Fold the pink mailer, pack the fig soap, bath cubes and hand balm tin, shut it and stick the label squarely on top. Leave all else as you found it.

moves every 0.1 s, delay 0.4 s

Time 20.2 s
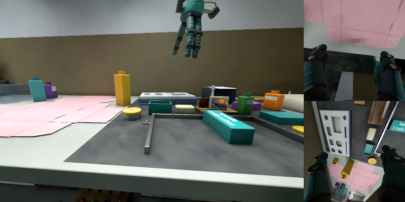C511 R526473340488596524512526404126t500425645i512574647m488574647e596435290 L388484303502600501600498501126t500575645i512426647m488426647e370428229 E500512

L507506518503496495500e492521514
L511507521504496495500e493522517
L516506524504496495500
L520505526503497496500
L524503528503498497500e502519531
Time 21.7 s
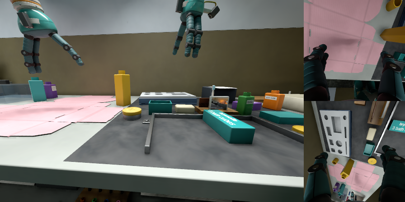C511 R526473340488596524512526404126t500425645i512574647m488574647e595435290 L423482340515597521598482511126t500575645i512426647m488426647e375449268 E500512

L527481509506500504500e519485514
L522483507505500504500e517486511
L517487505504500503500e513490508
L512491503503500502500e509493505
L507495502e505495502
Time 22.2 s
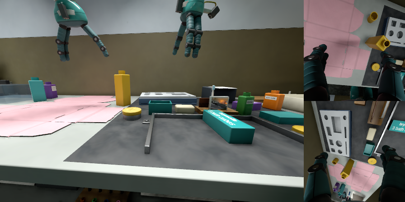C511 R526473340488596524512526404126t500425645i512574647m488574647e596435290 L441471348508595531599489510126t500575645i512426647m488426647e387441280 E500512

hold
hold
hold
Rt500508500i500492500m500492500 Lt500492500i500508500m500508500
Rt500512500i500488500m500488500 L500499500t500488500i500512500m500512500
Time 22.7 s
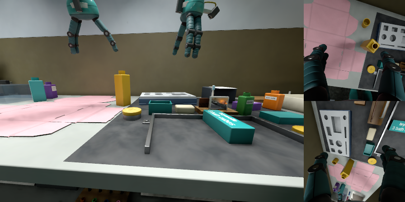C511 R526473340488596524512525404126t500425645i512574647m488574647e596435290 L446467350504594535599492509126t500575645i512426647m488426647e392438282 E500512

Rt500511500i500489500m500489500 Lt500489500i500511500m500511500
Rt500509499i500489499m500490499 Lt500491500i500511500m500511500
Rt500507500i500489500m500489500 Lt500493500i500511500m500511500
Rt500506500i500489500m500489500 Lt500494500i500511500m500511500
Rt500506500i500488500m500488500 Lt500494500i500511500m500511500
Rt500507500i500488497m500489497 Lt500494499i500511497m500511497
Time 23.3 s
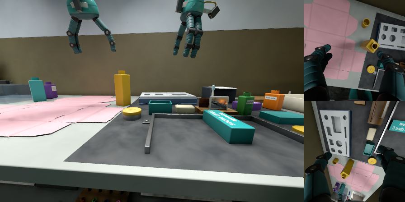C511 R526473340488596524512526404108t500437646i512562647m488562647e596435290 L446467350505594535599492509108t500563646i512438647m488438647e391437282 E500512

Rt500507499i500488492m500489492 Lt500493500i500511493m500511493
Rt500508500i500487486m500487487 Lt500492500i500512487m500512487
Rt500509497i500490487m500489487 Lt500491498i500511487m500511487
Rt500509494i500497493m500496493 Lt500491494i500504493m500504493
Rt500509491i500498497m500498496 Lt500491491i500503496m500503496
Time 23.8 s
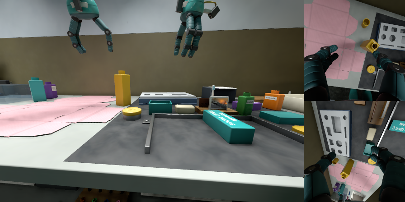C511 R526473340488596524512526404080t500447646i512543645m488544645e596435290 L446467350505594535599492509080t500553646i512456645m488456645e392437282 E500512

Rt500511487 Lt500490487
Rt500509495m500499499 Lt500491493i500501499m500501499
Rt500498500 Lt500493501i500505498m500505498
Rt500499499 Lt500503503i500500499m500500499
Rt500501496 Lt500500496
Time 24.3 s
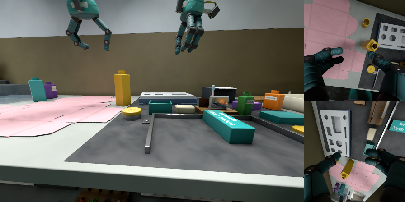C511 R526473340488596524512525404053t500461638i512532631m488532631e596435290 L446467350505594535599492509053t500539639i512468632m488468632e392437282 E500512

Rt500504499i500497499m500497499 Lt500499497i500502500m500502500
Rt500500499i500500499m500499500 Lt500501497i500499500m500499500
Rt500501498 Lt500500499i500501500m500501500
Ri500501500m500501500 Lt500500497i500498500m500498500
hold
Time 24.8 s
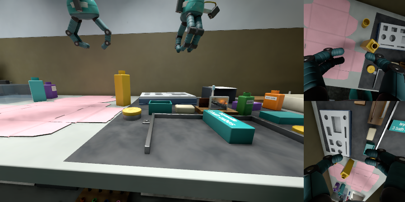C511 R526473340488596524512526404047t500467631i512530631m488531631e596435290 L446467350505594535599492509045t500532632i512470630m488470630e392437282 E500512

hold
hold
hold
hold
hold
R500500500501500500500
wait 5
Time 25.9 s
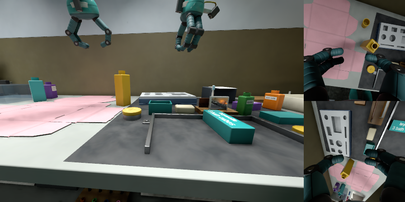C511 R526473340488596525512526404046t500468630i512531630m488531630e596435290 L446467350505594535599492509046t500532629i512469630m488469630e392437282 E500512

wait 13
B499502499
B498506499
B497509498
B495512497
B494514496
B493517496
B493520495
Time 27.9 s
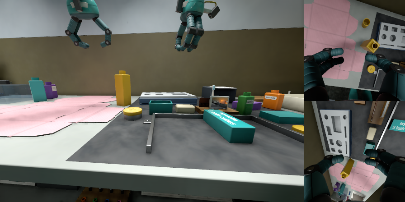C511 R526473340488596525512526404046t500468630i512531630m488531630e596435290 L446467350504594535599492509046t500532629i512469630m488469630e391437282 E500512

B492523494
B490525494
B489527494
B489529493
B488531492
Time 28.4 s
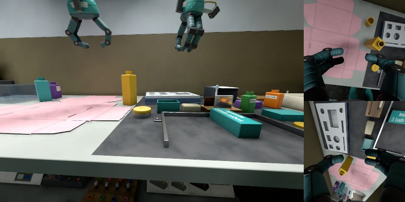C511 R526473340488596525512526404046t500468630i512531630m488531630e596435290 L446467350504594535599492509046t500532629i512469630m488469630e391437282 E500512

B487533491
B487535491
B487536491
B486537491
B485538491
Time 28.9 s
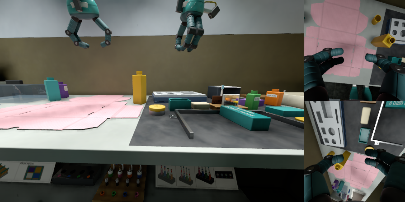C512 R526473340488596525512526404046t500468630i512531630m488531630e596435290 L446467350504594535599492509046t500532629i512469630m488469630e391437282 E500512

B485539490
B485540490
B485540490
B485539490
B485539490
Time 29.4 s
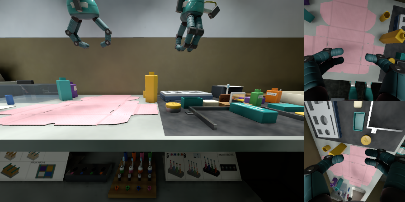C511 R526473340488596525512526404046t500468630i512531630m488531630e596435290 L446467350504594535599492509046t500532629i512469630m488469630e392437282 E500512

B485539490
B486538491
B486537491
B486536491
B487535491
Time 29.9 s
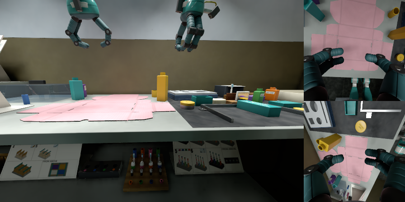C511 R526473340488596525512526404046t500468630i512531630m488531630e596435290 L446467350504594535599492509046t500532629i512469630m488469630e391437282 E500512

L500500500 B488533492
B488531492
B489529493
B490527493
B490525494
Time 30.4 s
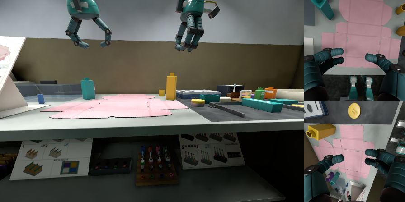C511 R526473340488596525512526404046t500468630i512531630m488531630e596435290 L446467350505594535599492509046t500532629i512469630m488469630e392437282 E500512

B491522495
B492520495
B494517495
B495514496
B496511498
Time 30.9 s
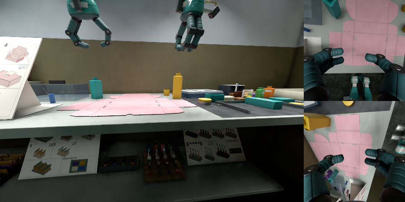C511 R526473340488596525512526404046t500468630i512531630m488531630e596435290 L446467350505594535599492509046t500532629i512469630m488469630e392438282 E500512

B497508498
B498505499
hold
hold
hold
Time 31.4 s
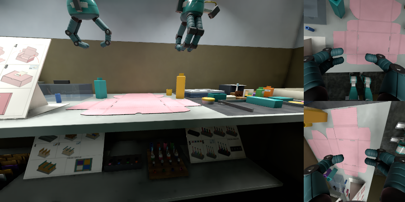C511 R526473340488596525512526404046t500468630i512531630m488531630e596435290 L446467350505594535599492509046t500532629i512469630m488469630e392438282 E500512

R498506511503494497500 L498515510501500500500
R495512524506488494500 L495531520502500500500
R492520536508482491500 L493544529503501499500
R491524543510478489500 L492550533504501499500
R491526546511475488500 L491554535504501500500
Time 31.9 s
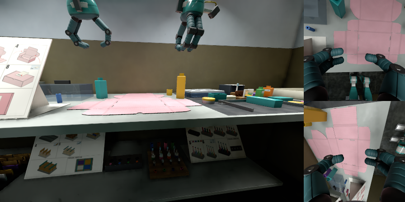C511 R525474342489596526516528405046t500468630i512531630m488531630e595435291 L446469352504593535599492509046t500532629i512469630m488469630e391439283 E500512

R491526547512474487500 L492555536504501500500
R491528546513474487500 L492555536504500499500
R491529546513474488500 L492553534504500499500e510524512
R491529545513474488500 L493546530504501500500e511520511
R492529544513474487500e482517509 L494537524504501500500
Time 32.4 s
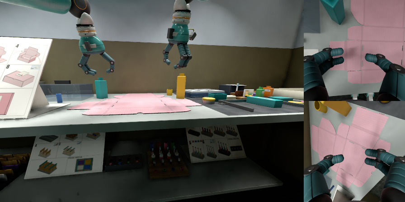C511 R521486364494592539558535426046t500468630i512531630m488531630e584443298 L442496370506591540599491507046t500532629i512469630m488469630e392452288 E500512

R492530543513474487500 L497526514
R493530543513474488500 L499517505
R494532542513474488500 L500514501
R495531541512475488500 L500513500
R496527536511478489500 L500508500
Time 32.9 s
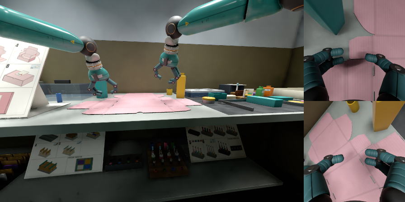C511 R516502389491583555591529472046t500468630i512531630m488531630e573452303 L438518384507589545599489506046t500532629i512469630m488469630e397462293 E500512

R497522529509482492500
R499518517506490495500 Lm500499502
R499515506
R500513501 Lm500499503
R500512501 Lm500498503
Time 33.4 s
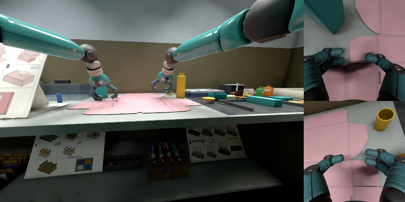C511 R513517409480574564598511517046t500468630i512531630m488531630e559467306 L438522384506589546599490506046t500532629i512469630m488470629e397464293 E500512

R500508501 Lm500498503
Lm500498503
Lm500498503
Rm500501502
R499504498m500502502 L501504498m500498503
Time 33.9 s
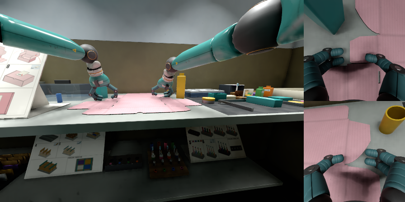C511 R513522411480572566598509520045t500468630i512531630m488530629e556471306 L438522384506589546599490506046t500532629i512469630m488470630e397464293 E500512

R500502491 L502503491
R501501484 L502502483m500498503
R502501480499500501500 L502502479
R502502479 L502502478m500497502
R503502478m500501501 L502503478
R503502478 L502503479
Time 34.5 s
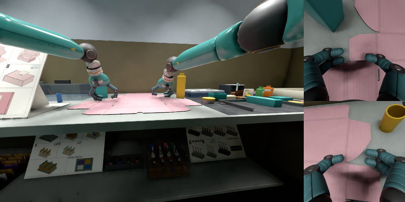C511 R513522407480573566598508520046t500468629i512531630m488531630e563469306 L439522381506589546599490506046t500532629i512469630m488470631e395463291 E500512

R503502479 L503503479
R502502479 L503503478m500498500
R502502479 L502503478
R503503479 L502503478
R503503479 L502503479
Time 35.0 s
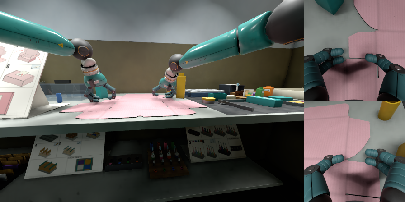C511 R514522396480572566598509520046t500468629i512531630m488531631e576465304 L440521370506588546599490506046t500532629i512469630m488469632e388461286 E500512

R502501480 L503501481
R501490484498503502500m500499500 L507491491496499500500
R499480485497507505500e506485497 L514483503492499500500m500499500
R494481473496514509500 L531486512485499502500m500501499
R491489459494521513500 L546498514477499503500
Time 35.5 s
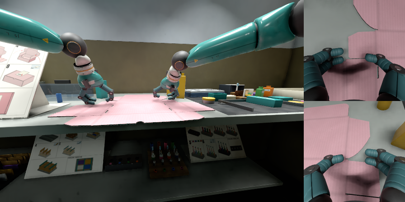C511 R516522385480573566598509520046t500468629i512531630m488532631e585463301 L442522359506589546599490506047t500532629i512469630m488468631e384460281 E500512

R490496453493524515500m500500499 L550504513476498504500
R490495452493525516500 L544503511479498503500m500501500
R490495450492525516500e500499500 L531503508485499502500
R491495450492525515500 L520506505491499501500
R492495450492525515500 L509508503496499501500
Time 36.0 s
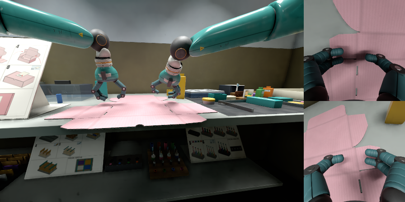C511 R513515368485575565596527490046t500468629i512531630m488531631e588460299 L459519363502599516599496511047t500532629i512469630m488468631e407460298 E500512

R492496448492525516500 L502511502
R493497447492526516500 L499512501
R493498448492526515500e489503504 L500512500
R493498447492525515500 L500508500
R494498448493525515500
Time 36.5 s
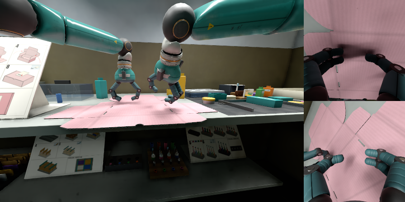C511 R509512340492580559569548445046t500468629i512531630m488531630e588461300 L469522365500600500599500512046t500532629i512469630m488469631e426463304 E500512

R496503454493522513500 Li500500501
R497507463494517511500e488504504 Lt500500501
R498515477496511507500e493498503
R499523491e494505501
R499528499e498514500
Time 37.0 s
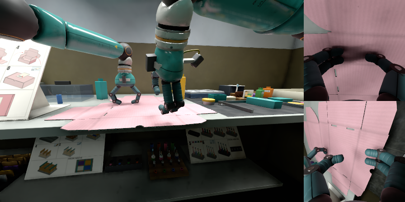C511 R506512313494585552522552418046t500468629i512531630m488531630e581466302 L469525365500600500599500512046t500532629i512469630m488469630e426464304 E500512

R500530500e499518499 Lt500500501
R500520500500500500500
Lm500500501
R500501501 Lt500500502m500500502
hold
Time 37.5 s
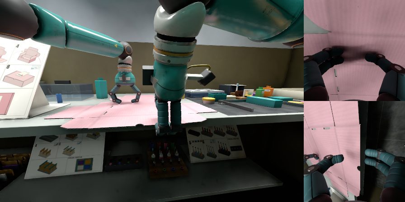C511 R505523306494586550511550414046t500468629i512531630m488531630e579470303 L469524365500600500599500512046t500532629i512469630m488469630e426464304 E500512

hold
Li500500501
hold
R500501501
Li500501501m500501501
hold
Lt500501501
R500500501
R499501505 L500507500
R498504515 L500509500t500501500
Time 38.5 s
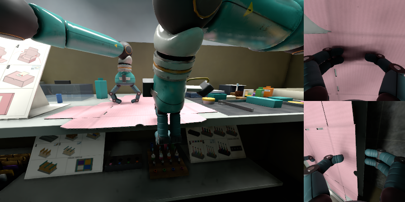C511 R505525306494586550510550414046t500468629i512531630m488531630e579471303 L469524365500600500599500512046t500532630i512469631m488469631e426464304 E500512

R498504521 L500510500
R498500520499500501500
R498489516497499502500 Li500500501
R498473511494497504500 Lt500500501
R499461509492497505500e514475496
R499456511490498503500e509473497 Lm500500502
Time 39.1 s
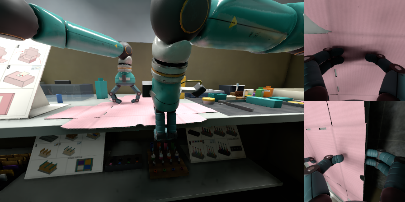C511 R504526313494587550510550414046t500468629i512531630m488531630e581471303 L469524365500600500599500512046t500533629i512469630m488469630e426464304 E500512

R498455517490498501500m500499500e502473498
R497454522491499500500 Li500499501
R497455526491500500500 Lm500500502
R496458530491500500500m500498500
R495461535492500499500
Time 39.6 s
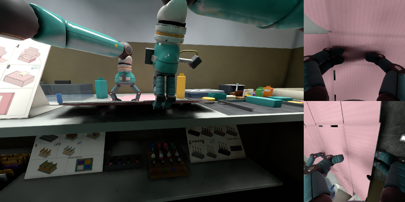C511 R504507319487593536512537408047t500468629i512531631m488532631e585459301 L469524365500600500599500512046t500532629i512469630m488469630e426464304 E500512

R495465538494500499500
R495470540495500499500m500498499 Lt500500502
R496475540496500499500m500498499 Lm500499502
R497482533497501499500
R498492517499501500500m500498499
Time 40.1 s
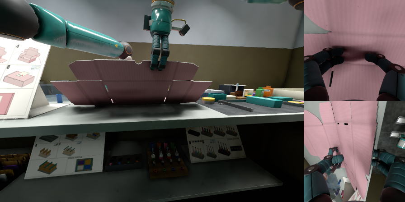C511 R501484336488597521512522403046t500468629i512531631m488532631e576449302 L469524365500600500599500513046t500532629i512469630m488469630e426464304 E500512

R500503499
R503515481503500501500
R505526467504500501500
R506534457505500500500m500498500
R505541456506501500500 L500503496t500501502
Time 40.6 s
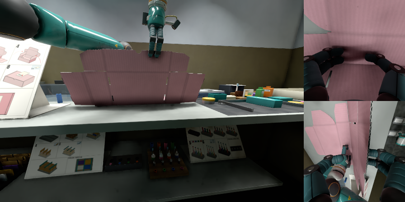C511 R500477347489598516512517402046t500468629i512531631m488531630e567445303 L469524365500600500599500513046t500532629i512469631m488469630e426464304 E500512

R505548460507501501500 L501489489i500500501
R504552465507500501500m500499500 L503481479m500500502
R504555470507500501500m500501500 L507483469t500500499i500501500m500501500e480486495
R503554477507500501500 L509496467m500501499
R502550485506500501500 L507505476i500500499
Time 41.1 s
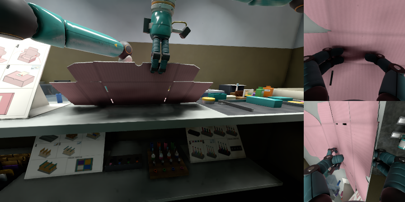C511 R503496326488595528512529405045t500468629i512531630m488530630e582454301 L470523363500600500599500512047t500532631i512468631m488468632e424463304 E500512

R501538492504499500500e501520500 L504511486i500500499m500500499
R500518497 L503514492
R500504499500500500500 L501515495
L500515497
L500515498
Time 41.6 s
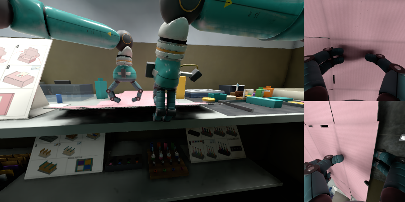C511 R504522316486591539511541409046t500468629i512531630m488530630e586468301 L473520350500600500599500512046t500532630i512469631m488469631e416460301 E500512

hold
Lt500500501
hold
Li500500502
R500495501499499501500 Lt500500502m500500503
